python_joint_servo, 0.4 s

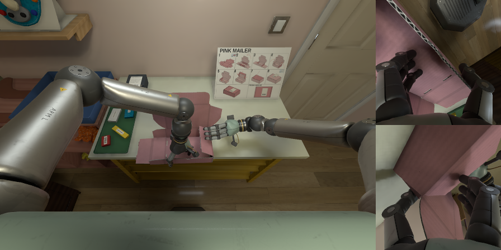R joints 66 45 -116 76 11 53 12, 524 -100 88, -2 97 -24, -73 15 67, 87, tips 0 -55 145, 23 49 147, 0 50 146, -23 50 146. L joints 84 10 -115 95 -70 -2 134, 411 44 28, -12 9 -99, -73 66 15, 91, tips 0 53 145, 23 -52 146, 0 -56 146, -23 -42 147. Torso joints 794. Base. Head 0 55. Camera 124 -1 710, 57 0 -82, 0 -100 0
right.servo_j([1.156, 0.792, -2.027, 1.334, 0.199, 0.925, 0.202])
right.gripper.move(0.087)
right.move_thumb(0.000, -0.055, 0.145)
right.move_index(0.023, 0.049, 0.147)
right.move_middle(0.000, 0.050, 0.146)
right.move_ring(-0.023, 0.050, 0.146)
left.servo_j([1.465, 0.169, -2.009, 1.664, -1.230, -0.038, 2.334])
left.gripper.move(0.091)
left.move_thumb(0.000, 0.053, 0.145)
left.move_index(0.023, -0.052, 0.146)
left.move_middle(0.000, -0.056, 0.146)
left.move_ring(-0.023, -0.042, 0.147)
torso.move(0.794)
base.move(0.000, 0.000, 0.000)
head.move(-0.002, 0.960)

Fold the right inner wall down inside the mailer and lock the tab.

right.servo_j([1.166, 0.808, -2.039, 1.372, 0.201, 0.883, 0.178])
right.gripper.move(0.084)
right.move_thumb(0.000, -0.050, 0.145)
right.move_index(0.023, 0.050, 0.146)
right.move_ring(-0.023, 0.051, 0.146)
left.servo_j([1.441, 0.118, -2.032, 1.575, -1.253, 0.016, 2.300])
left.gripper.move(0.093)
left.move_index(0.023, -0.063, 0.146)
left.move_middle(0.000, -0.057, 0.148)
left.move_ring(-0.023, -0.056, 0.147)
torso.move(0.793)
head.move(-0.003, 0.960)
